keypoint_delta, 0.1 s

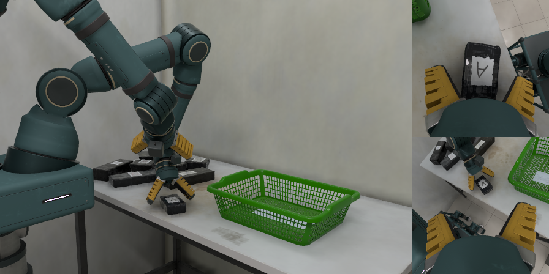R -105 220 945, -1 68 73, 99 10 -7, 87. L -102 420 1140, 19 82 -54, -94 0 -34, 87. Camera 1192, 0 19 98, 100 -1 0

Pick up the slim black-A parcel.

R502503506496502496496502500 L499491503496500499504500502
